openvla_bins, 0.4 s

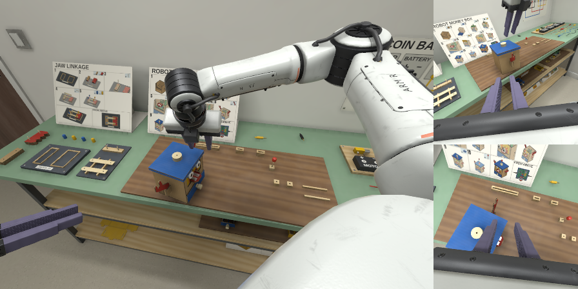R -50 0 583, 4 37 93, 100 7 -7, 42. L -322 158 432, 64 -13 76, 72 45 -53, 20. Base. Head -39 40. Camera 558, 0 -77 -64

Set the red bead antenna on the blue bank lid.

200 128 146 125 125 125 78 128 128 128 128 128 128 40 128 128 128 128 128
